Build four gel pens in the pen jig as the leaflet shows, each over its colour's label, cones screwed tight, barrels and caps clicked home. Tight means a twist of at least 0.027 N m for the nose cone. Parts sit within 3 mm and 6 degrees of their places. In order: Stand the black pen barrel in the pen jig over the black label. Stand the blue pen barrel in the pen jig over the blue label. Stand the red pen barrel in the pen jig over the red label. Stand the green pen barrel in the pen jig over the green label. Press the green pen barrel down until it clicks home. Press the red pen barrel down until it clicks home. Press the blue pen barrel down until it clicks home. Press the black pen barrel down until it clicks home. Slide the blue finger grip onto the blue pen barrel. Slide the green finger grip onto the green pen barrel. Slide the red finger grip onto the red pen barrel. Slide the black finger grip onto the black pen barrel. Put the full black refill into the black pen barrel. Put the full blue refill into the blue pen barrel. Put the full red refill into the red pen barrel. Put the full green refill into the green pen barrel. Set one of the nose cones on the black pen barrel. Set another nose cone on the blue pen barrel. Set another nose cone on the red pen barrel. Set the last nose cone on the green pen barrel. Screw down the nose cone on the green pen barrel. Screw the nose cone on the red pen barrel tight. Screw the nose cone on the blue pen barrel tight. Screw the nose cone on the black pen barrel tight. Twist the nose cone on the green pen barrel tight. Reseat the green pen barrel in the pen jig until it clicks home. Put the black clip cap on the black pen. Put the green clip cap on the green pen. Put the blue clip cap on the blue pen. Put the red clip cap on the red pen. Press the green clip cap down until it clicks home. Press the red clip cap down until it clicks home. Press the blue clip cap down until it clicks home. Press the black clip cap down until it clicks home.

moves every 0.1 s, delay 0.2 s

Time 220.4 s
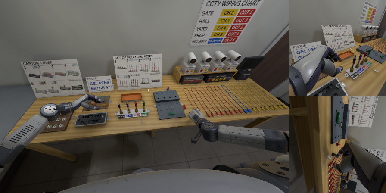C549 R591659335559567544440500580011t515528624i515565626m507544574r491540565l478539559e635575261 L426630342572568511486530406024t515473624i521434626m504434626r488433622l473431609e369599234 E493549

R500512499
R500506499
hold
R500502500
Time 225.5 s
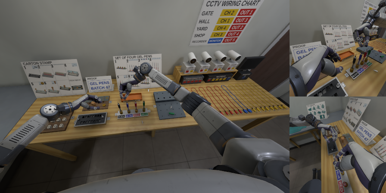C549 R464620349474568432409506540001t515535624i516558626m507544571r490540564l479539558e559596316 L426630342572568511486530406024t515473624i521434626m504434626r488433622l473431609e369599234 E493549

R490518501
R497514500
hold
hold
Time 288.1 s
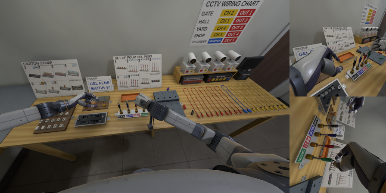C549 R497632351514565575404490526000t514535624i516554626m507543571r490541563l479539558e588624282 L424625342572568511486530406010t515471624i515436625m507456574r490460566l479461560e361558250 E493549

Rt500502500
hold
hold
Rt500503499
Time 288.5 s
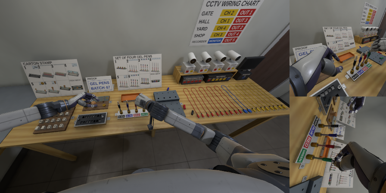C549 R497632351514565575404490526000t515536624i517551625m507543571r490541563l478540557e588624282 L424625342572568511486530406010t515471624i515436625m507456574r490460566l479461560e361558250 E493549

hold
Rt500501500
Rt500499500i500499500
Rt500497500i500502500
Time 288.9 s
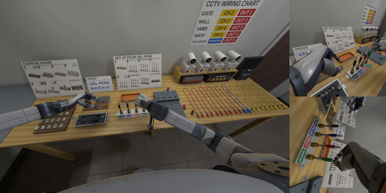C549 R497632351514565575404490526000t515537624i517551625m507543571r490541563l478540557e588624282 L424625342572568511486530406010t515471624i515436625m507456574r490460566l479461560e361558250 E493549

Rt500495500i500505500
Rt500490500i499513500m500500501r500500501l500500501
Rt500493500i498514500m500500502r500500502
Rt500498500l500500501
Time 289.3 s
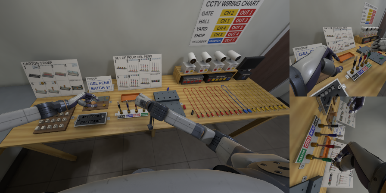C549 R497632351514565575404490526000t515534624i517550625m507543571r490541563l478540557e588624281 L424625342572568511486530406010t515471624i515436625m507456574r490460566l479461560e361558250 E493549

Rm500500502l500500501
Rr500499501
hold
Rl501499501
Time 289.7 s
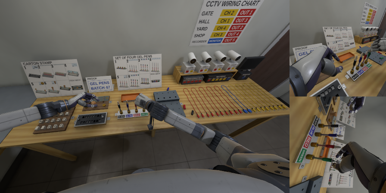C549 R497632351514565575404490526010t515529624i515564625m507543574r490540566l479539560e588624282 L424625342572568511486530406010t515471624i515436625m507456574r490460566l479461560e361558250 E493549

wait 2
R502497493
R503493486
R503491483
R503491483
R503493484
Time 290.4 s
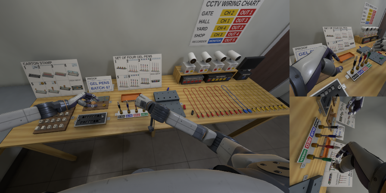C549 R498630346514565575404490526010t515529624i515564625m507543574r490540566l479539560e589624280 L424625342572568511486530406010t515471624i515436625m507456574r490460566l479461560e361558250 E493549

R503494486e504499498
R502496492
hold
hold
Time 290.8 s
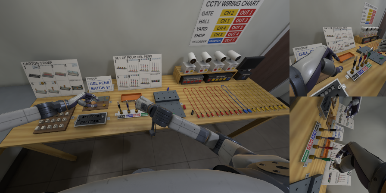C549 R499627341514565575404490526010t515529624i515564625m507543574r490540566l479539560e590624279 L424625342572568511486530406010t515471624i515436625m507456574r490460566l479461560e361558250 E493549

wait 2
Rt500499501i500503501m500500501
Rt500490502i500513502m499501510
Rt500476502i501525502m498515535
Rt500466499i504530499m497543546
Rt500470496i507526496m499556535
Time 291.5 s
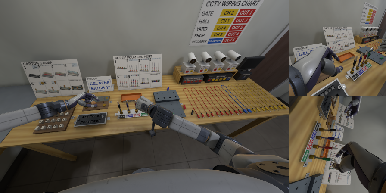C549 R499627341514565575404490526015t515526626i515569627m506543578r490540566l479539560e590624279 L424625342572568511486530406010t515471624i515436625m507456574r490460566l479461560e361558250 E493549

Ri506516496m502541513
Ri504508498m503523501
Rm502510500
Rt500499500
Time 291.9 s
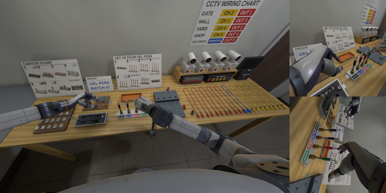C549 R499627341514565575404490526095t515490624i522603624m505596626r490540566l479539560e590624279 L424625342572568511486530406010t515471624i515436625m507456574r490460566l479461560e361558250 E493549

hold
hold
hold
R501498502496499503500t500512502i500483502m500488500
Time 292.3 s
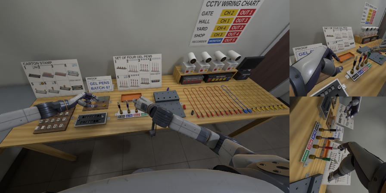C549 R499627341514565575404490526096t515487623i523606624m507606625r490540566l479539560e590624279 L424625342572568511486530406010t515471624i515436625m507456574r490460566l479461560e361558250 E493549

R502497504491499506500
R503497507487498508500t500513500i500487500m500489499
R504498507485497509500t500510500i500490500m500488500
R505497508484496510500t500510500i500489500m500488500
